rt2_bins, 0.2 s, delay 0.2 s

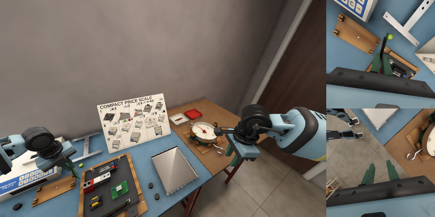R 388 -265 185, 0 1 -100, 100 1 0, 33. L 381 443 96, 6 -3 -100, 79 -61 7, 7. Base. Camera 117 3 602, 84 3 -55, 3 -100 0

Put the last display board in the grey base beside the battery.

0 128 128 128 128 128 128 179 133 115 129 130 128 81 255 128 128 128
